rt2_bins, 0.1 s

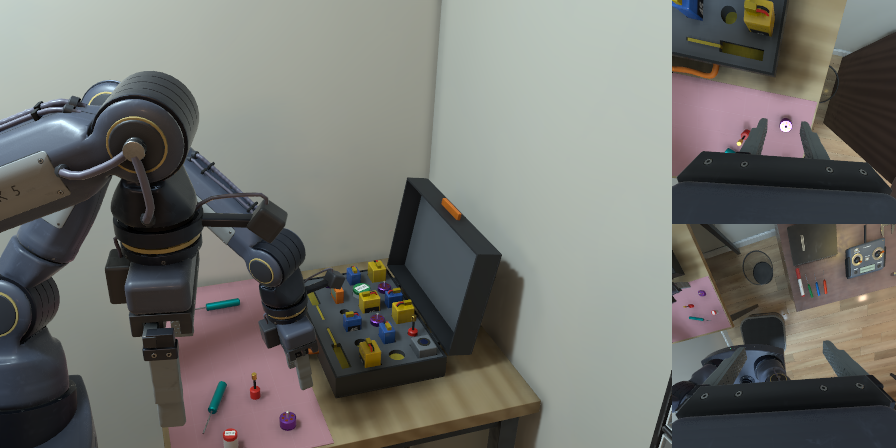R 366 -254 1255, 0 0 -100, 0 -100 0, 110. L 496 146 904, 14 4 -99, 28 -96 0, 46. Base. Camera 444 -771 1669, 10 87 -47, 99 -12 0

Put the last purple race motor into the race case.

0 128 128 128 128 128 128 0 125 125 118 127 126 129 147 128 128 128
